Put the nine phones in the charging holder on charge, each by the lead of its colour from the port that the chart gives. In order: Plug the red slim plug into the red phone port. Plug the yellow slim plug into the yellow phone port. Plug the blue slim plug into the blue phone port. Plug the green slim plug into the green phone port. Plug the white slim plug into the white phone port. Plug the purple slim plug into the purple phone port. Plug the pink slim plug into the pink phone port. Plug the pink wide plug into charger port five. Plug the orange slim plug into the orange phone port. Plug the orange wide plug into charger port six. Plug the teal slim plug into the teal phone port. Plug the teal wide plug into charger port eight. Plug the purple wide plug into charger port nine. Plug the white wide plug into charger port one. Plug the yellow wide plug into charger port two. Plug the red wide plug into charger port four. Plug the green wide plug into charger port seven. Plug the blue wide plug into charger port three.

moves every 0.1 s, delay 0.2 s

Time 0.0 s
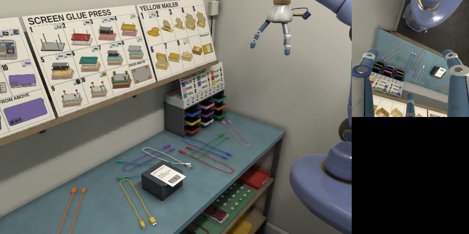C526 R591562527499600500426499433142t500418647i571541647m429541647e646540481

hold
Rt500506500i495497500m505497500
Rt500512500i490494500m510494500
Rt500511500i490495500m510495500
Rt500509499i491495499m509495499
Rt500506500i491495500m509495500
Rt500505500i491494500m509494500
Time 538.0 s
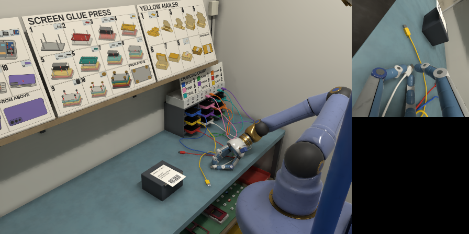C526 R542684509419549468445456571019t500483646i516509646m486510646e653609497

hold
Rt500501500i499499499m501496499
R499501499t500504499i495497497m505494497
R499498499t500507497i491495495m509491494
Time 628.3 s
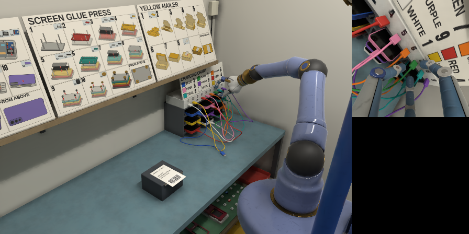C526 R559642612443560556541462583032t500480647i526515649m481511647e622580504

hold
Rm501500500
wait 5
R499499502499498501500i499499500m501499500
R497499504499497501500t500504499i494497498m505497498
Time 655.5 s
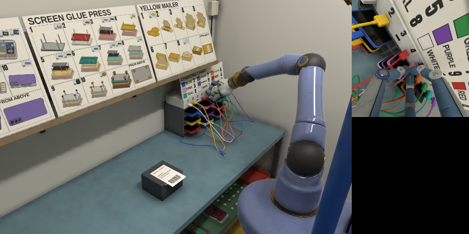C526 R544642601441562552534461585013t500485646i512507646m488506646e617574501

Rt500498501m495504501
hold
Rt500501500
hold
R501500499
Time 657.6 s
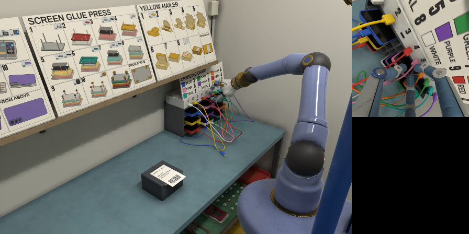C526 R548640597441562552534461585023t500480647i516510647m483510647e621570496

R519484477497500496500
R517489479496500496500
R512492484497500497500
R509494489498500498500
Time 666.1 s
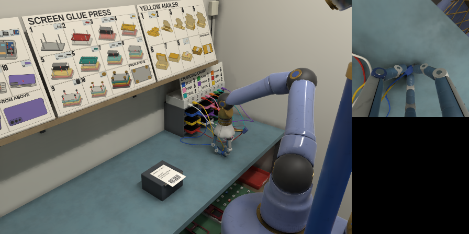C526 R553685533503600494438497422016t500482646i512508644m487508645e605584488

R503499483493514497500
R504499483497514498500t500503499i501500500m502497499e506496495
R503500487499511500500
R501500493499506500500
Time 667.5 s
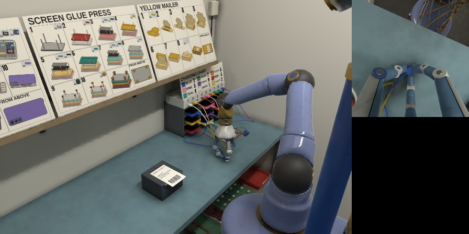C526 R553684523501598480416490447016t500483646i513508645m487509646e605582486

R493500475500527500500
R495500480500521501500
R497500489499512501500
hold
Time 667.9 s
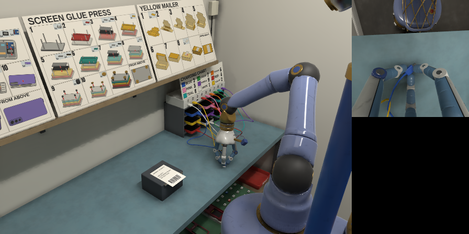C526 R549684512493598481402490484016t500483646i513508645m487509646e604574481

hold
hold
R501499501495500502500
R501499502490500504500t500502499m502498499e514520512
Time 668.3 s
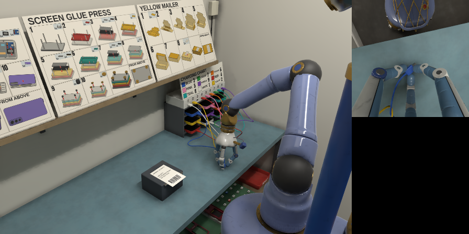C526 R549684510492598481401490490016t500483646i513508645m487509646e605574480

R501500503484500507500t500501500i501501501
R501501503479500509500m501498500
R501502504477500510500i502501501m500498500
R501502504477500510500
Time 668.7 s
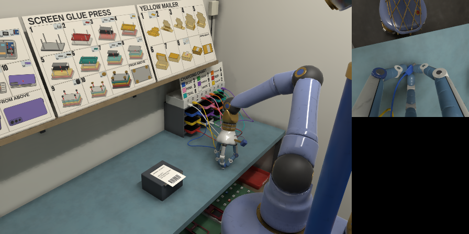C526 R549684511482590459403478494017t500482647i514508646m488509646e611586487

R501502504477500510500
R501503503477500510500
R501503503479500509500t500500499
R501503502483500507500
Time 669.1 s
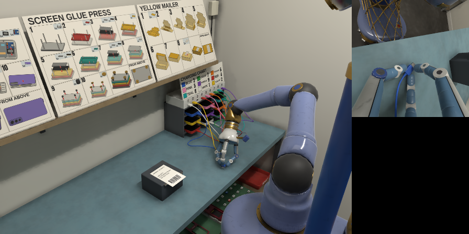C526 R549684511471570435407464503018t500483647i515509646m487509646e612606495

R501502501487500505500
R500502501491499504500
R500501500495499502500t500501500m500499500
hold
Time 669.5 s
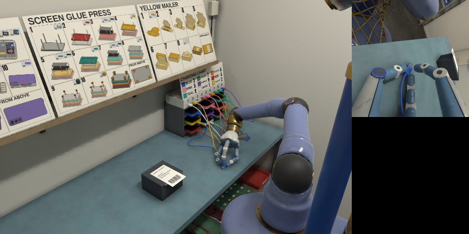C526 R550684512465550421411457513018t500482646i515509646m487509646e609618499

hold
R499500500
Rt500502500i499499500m502497499
Rt500504499i497498499m504496498
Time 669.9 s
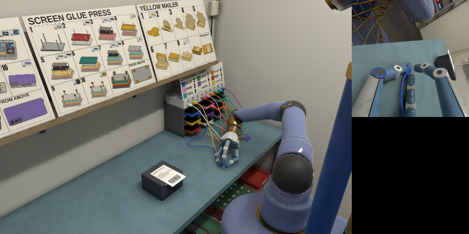C526 R550684512465547419411456513019t500482646i515509646m487509647e609619499

hold
R500497500t500504499i497498499m504496498
R500493500i498499499
R500488500m504496498
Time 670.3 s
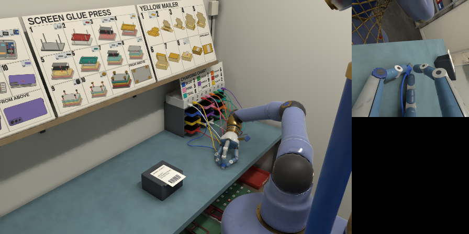C526 R550684512465547419411456513015t500483646i513507645m488509646e609618499

R500486500e505495497
R500490500e504498498
Re501499499
hold
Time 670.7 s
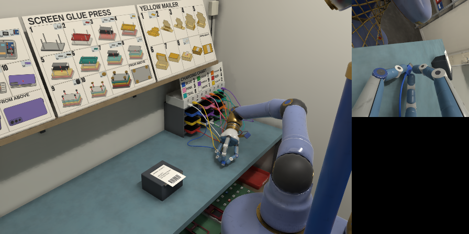C526 R550680512465547419411456513014t500483647i511506644m488509646e610616498

hold
hold
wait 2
R503491503502507499500
R505481506504515498500
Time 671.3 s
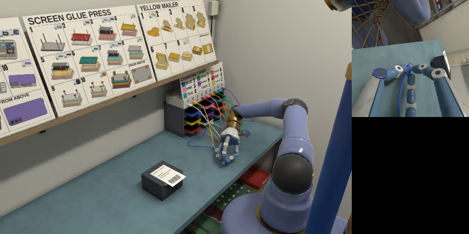C526 R550679512465547419411456513014t500483647i511506644m488509646e610616498

R508471509505524497500t500505498i499500500m504495498
R510464512506530495500i498499499m505494497
R510460514506532494500t500506497i497498498m506494496
R509461516506533493500t500507497i497498498m507493496
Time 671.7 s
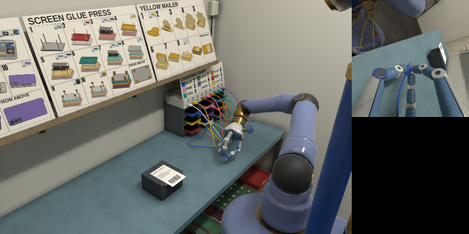C526 R552668517444555438417459539013t500484647i511506644m489509646e622601488

R507464521504533494500t500508496i496498498m507492495
R505467526502532495500t500508496i496498498m508491495
R503471531501531497500e503474475
R502475534501530499500m507490495
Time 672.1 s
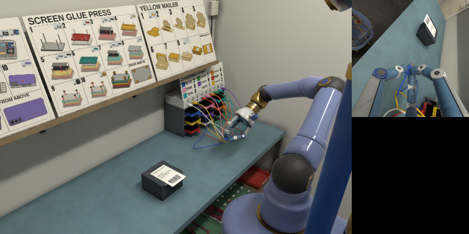C526 R555653525429564470438463569009t500484646i507504642m490510646e628582472

R501477536501529499500m506490495
R500478536500528499500
R500478536500529500500
R499479537501529500500
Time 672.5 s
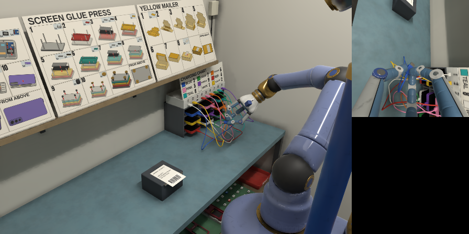C526 R556642542425566503472464589007t500485646i505503641m491510645e626573465

R495483537501528500500m505489496
R490488538501528501500
R484498537502525503500
R477507534504521505500
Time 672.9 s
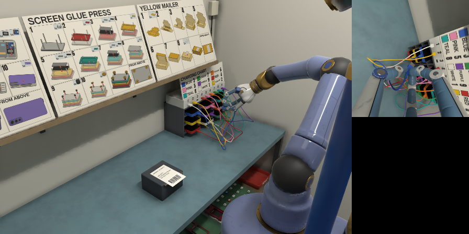C526 R555634559433566534512465593008t500484646i505503641m491510645e617565464

R473513531505517505500
R472515528505514504500
R473512524504510503500
R476509520503507502500
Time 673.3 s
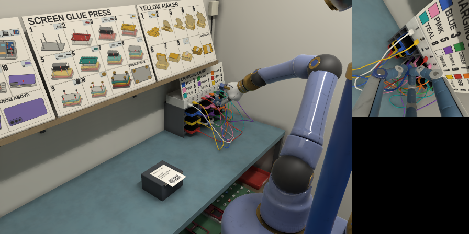C526 R544638576443559556542462582008t500484646i505503641m490510646e610568472

R482506516m505488495
R487504511
R492501505t500507497i502501501m504489496
Rt500504499i505503503m501492498
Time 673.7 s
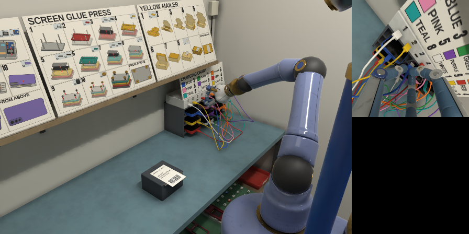C526 R537641583445557561548462579008t500484646i505503641m490509646e604571478

Ri506503504m500494499
R500500500i504502502
Rm502495498
Rm503495497
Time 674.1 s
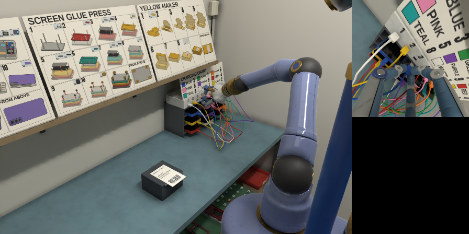C526 R536641584445557561548461579013t500483647i510506644m488508647e603571478

hold
hold
hold
Rm504496498
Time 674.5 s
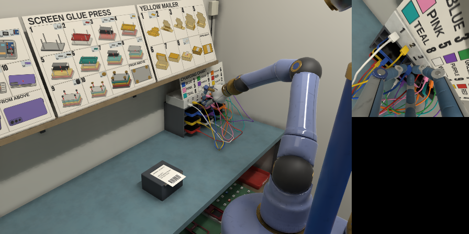C526 R536641584445557561548461579014t500483647i511506644m487508646e603571478

hold
hold
R496499505496494496500
R493498509493490493500
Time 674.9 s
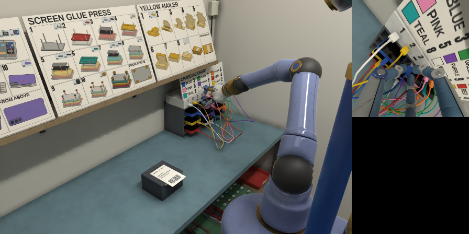C526 R536641584445557561548461579014t500484647i511506644m487509646e603571478

R493498508495493495500m505495498
R496499504498498498500t500504498m505496498
R498500502
hold
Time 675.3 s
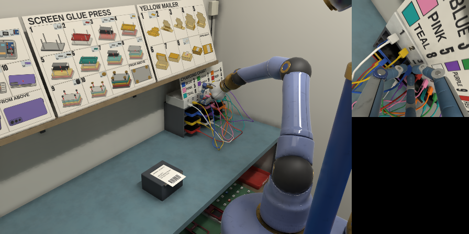C526 R533641586444564552537464586013t500484647i511506644m487509646e595573482

hold
hold
hold
hold
hold
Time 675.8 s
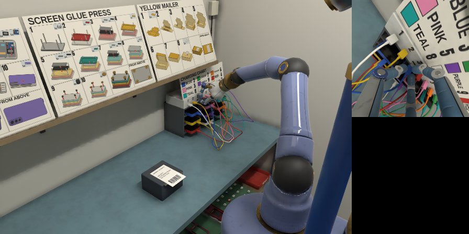C526 R533641587444565552537464586013t500484646i511506644m488509646e595573482

R500500501499502499500
R499499501499504499500
R497499502500503499500
R498499502
R498500502500501500500
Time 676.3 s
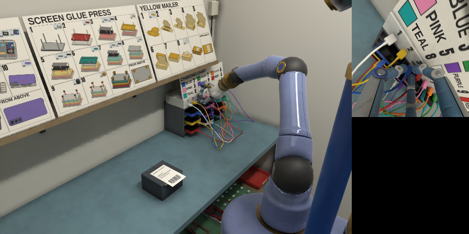C526 R532641587447566553540464585013t500484646i511506644m488509646e592572482

R498500501
R498500502
R498500502t500505498i499499500m505495497
Rt500506497i498499499m507495496
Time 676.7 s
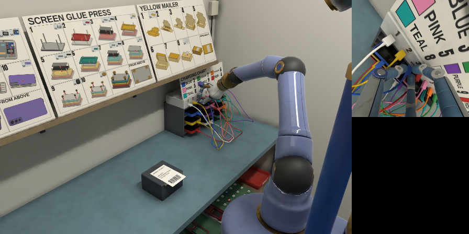C526 R532641588447566553541464584013t500484647i511506644m488509646e592572482

Rt500507497i497498498m508494496
Rt500508497i496498498m508494496
Rt500509496i496498498m509493495
Rm509492495
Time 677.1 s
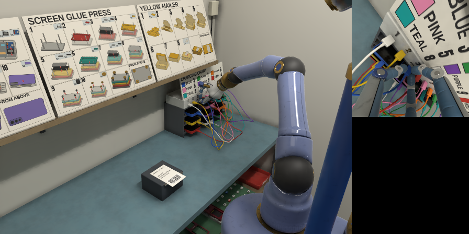C526 R532641588447566553540464584010t500484646i508504643m489509646e591572482

hold
Rm508491495
hold
hold
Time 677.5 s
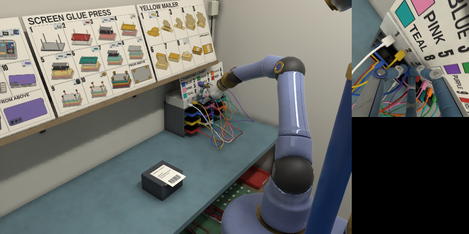C526 R532641588447566553540464584008t500484646i505503641m490509645e591572482

R500500500
R501500499
R501499499
Rt500506498i503501502m503492498
R499499499t500504499i505503503m499493499
R499500500
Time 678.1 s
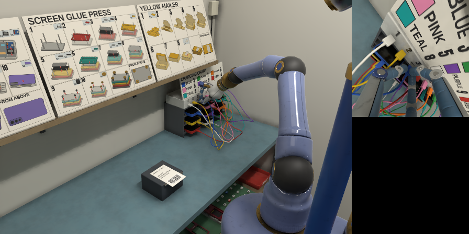C526 R532641587447566553541464584009t500484646i507504642m490510646e592571482

R498500501m501494498
R498500502m503495498
hold
R499500502t500506497i499500499m506495497
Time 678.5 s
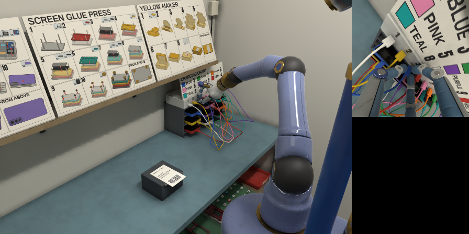C526 R531641588447566553540464584013t500484647i510506644m487508646e591572482

Ri498499499m507495497
Rt500507497i497498499m508494496
R499501501t500508496i497498498m509493495
Rt500509496i497498498m510493495
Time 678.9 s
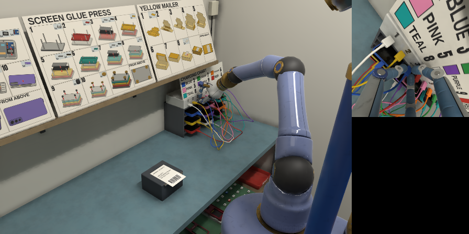C526 R531641588447566553540464584011t500484646i508505643m488508646e591572482

Ri497498498m510492495
hold
Rm508491495
R498500501
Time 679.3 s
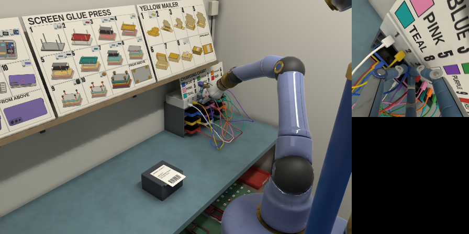C526 R531641588447566553541464584008t500484646i505503641m489509646e591572482

hold
hold
hold
R500500500
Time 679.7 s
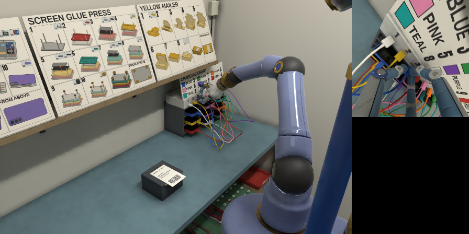C526 R531641588447566553541464584008t500484646i505503641m489509646e591572482

R501500499
R502500498
R502500497t500506497i503502502m504493497
Rt500504498i506504503m501494498
hold
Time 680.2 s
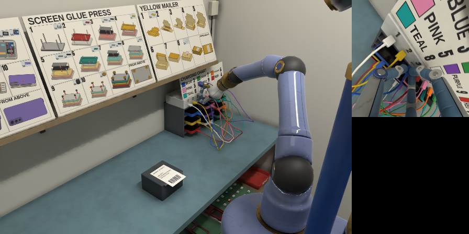C526 R532641587447566554541464584008t500484646i505503641m490510646e592571481

hold
Rt500504499
hold
hold
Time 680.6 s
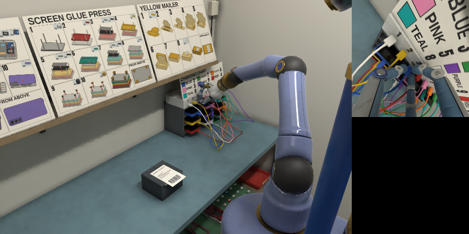C526 R532641587447566553541464584013t500484646i510506644m488509646e592571481

R499499499
hold
R498499500
hold
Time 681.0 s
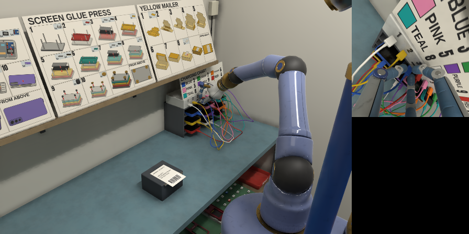C526 R532641587447566553541464584013t500484647i510506644m488509646e592571481

R498500501
R498500502
R498500502
R499500502
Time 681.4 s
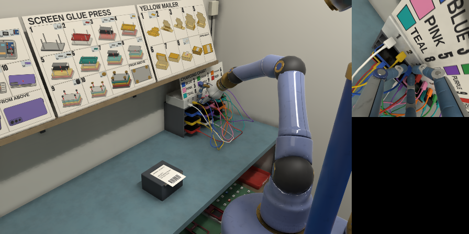C526 R531641587447566553540464584013t500484647i510506644m488509646e591571481

hold
R499500501t500505498i500499500m505495498
Rt500506497i498499499m506495497
Rt500507497i497498499m507494497
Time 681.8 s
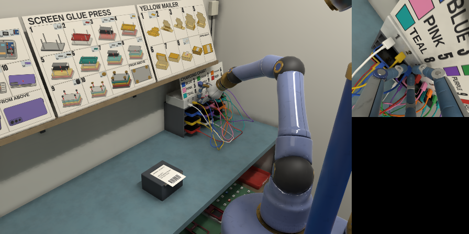C526 R531641587447566553540464584013t500484647i510506644m488509646e591571482

Rt500508496i496498498m508493495
Rt500508496i496498498m509492495
Rt500509496i497498498
Rm509491495
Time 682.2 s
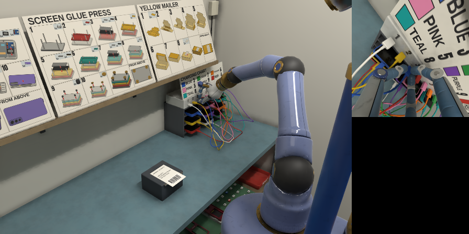C526 R531641587447566553541464584009t500485646i507504642m489510646e591571482

hold
hold
R499502500502499502500t500512494i495497497m513487491
R499502500504499504500i494497496m514486490
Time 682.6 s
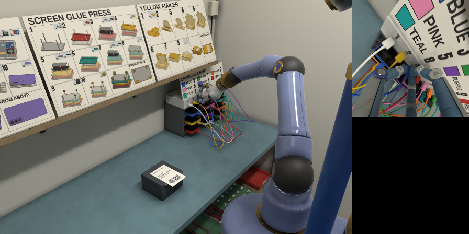C526 R531641587447566553541464584008t500485646i505503641m490510646e591571482

R498502501505498505500t500513494i495497497
R498502501505498505500
R497502501504499505500i499499500m513485491
R496501502503499504500m513485490
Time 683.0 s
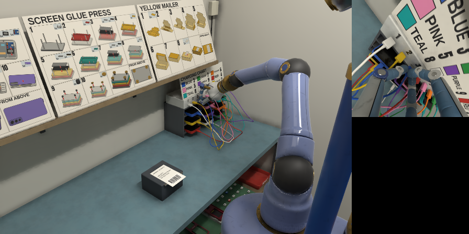C526 R531641588442559557541462582004t500486646i501501639m490510646e598574483

R496501502502499502500t500513493
hold
hold
hold
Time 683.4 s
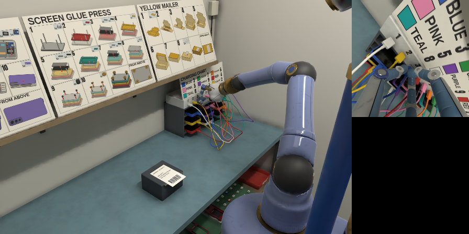C526 R531642588440555558542461582004t500486646i501501639m490510646e602576483

Ri499500499m513484490
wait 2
Rt500516491i494497496m517481486
R496501502501500501500t500517491i493497496m518480485
R495502503m519480485
R494502503501499501500
R493501503t500518490i493496495m522484484
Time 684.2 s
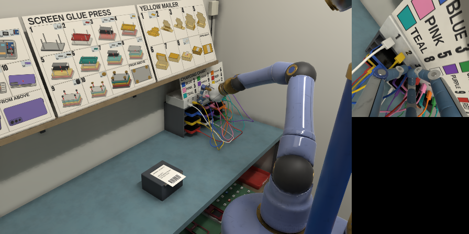C526 R531642588440555558543460581003t500486646i500500638m490510646e602577484

R493502504
R493502503
R494502503
hold
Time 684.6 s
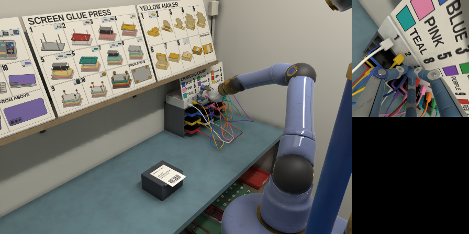C526 R530642589439554558543460581003t500486645i500500638m490510646e602578484

R494502503
hold
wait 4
R497502501t500513494i499499500m515486490
R499501500t500511495i501500501m512489492
